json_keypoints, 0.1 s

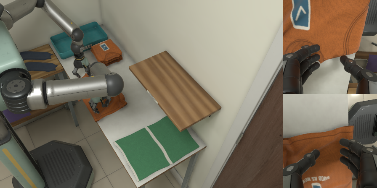R 427 -87 819, 1 0 -100, -100 7 -1, 44, tips 0 -32 144, 23 29 147, 0 30 146, -23 30 146. L 447 206 814, 0 0 -100, -100 5 0, 44, tips 0 32 145, 23 -30 147, 0 -30 147, -23 -30 147. Base. Camera 120 -1015 2130, 33 53 -78, 85 -52 1
{"right": {"points": [426.5, -87.1, 938.6, 459.2, -89.6, 818.8, 395.3, -85.3, 818.4], "thumb": [0.0, -31.6, 144.4], "index": [23.0, 29.4, 146.6], "middle": [0.0, 30.2, 146.3], "ring": [-23.0, 29.6, 146.4]}, "left": {"points": [446.6, 206.0, 933.5, 415.0, 207.5, 813.4, 479.2, 204.4, 813.7], "thumb": [0.0, 32.0, 144.9], "index": [23.0, -30.1, 146.6], "middle": [0.0, -29.9, 146.5], "ring": [-23.0, -30.2, 146.6]}, "base": [0.0, 0.0, 0.000]}

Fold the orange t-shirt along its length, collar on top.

{"right": {"points": [427.4, -86.9, 926.5, 460.2, -89.3, 806.7, 396.1, -85.0, 806.3], "thumb": [0.0, -32.0, 144.5], "index": [23.0, 29.8, 146.6], "middle": [0.0, 30.4, 146.4], "ring": [-23.0, 29.8, 146.4]}, "left": {"points": [446.5, 204.8, 923.0, 415.3, 206.4, 802.9, 479.0, 203.3, 803.2], "thumb": [0.0, 32.3, 144.9], "index": [23.0, -29.8, 146.6], "middle": [0.0, -29.7, 146.5], "ring": [-23.0, -30.0, 146.6]}}
